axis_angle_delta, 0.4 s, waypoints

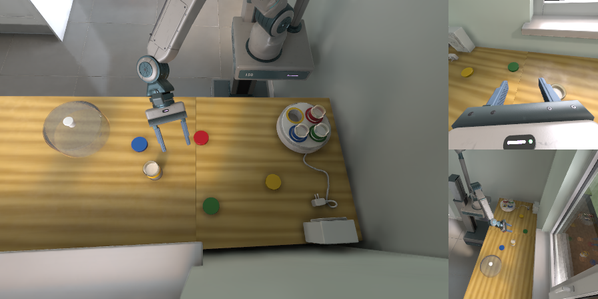R 562 -358 176, 79 23 -57, 28 -96 0, 65. Camera 816 -267 827, -34 8 -94, 4 100 8

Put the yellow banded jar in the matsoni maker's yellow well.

position: 1.6 -9.2 -6.2; rotation: 0.01 -0.05 -1.00 15.4
